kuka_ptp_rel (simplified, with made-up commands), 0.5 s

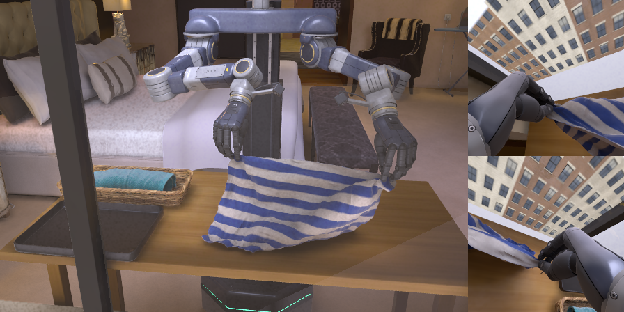R joints 9 78 -78 81 32 -92 80, 595 -10 206, 13 0 -99, 96 -26 12, 0, tips 16 39 123, 23 51 125, 5 50 125, -12 47 122, -28 49 109. L joints 44 79 -73 62 47 -62 40, 700 359 211, 13 0 -99, -93 -35 -12, 0, tips 14 -40 124, 23 -48 125, 4 -50 126, -13 -47 121, -28 -49 109. Torso joints 570. Base. Camera 1648 150 617, -92 -14 -36, -15 99 -1

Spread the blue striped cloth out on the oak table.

R: PTP_REL {A1 4.55, A2 8.20, A3 4.77, A4 -4.44, A5 3.08, A6 10.99, A7 -16.29}
R: SET_thumb({thumb_x -0.3, thumb_y 1.3, thumb_z -0.1})
R: SET_index({index_x -0.5, index_y -0.4, index_z 1.1})
L: PTP_REL {A1 1.87, A2 5.53, A3 3.73, A4 8.81, A5 -3.25, A6 -5.88, A7 11.10}
SET_torso({t1 -1.0})
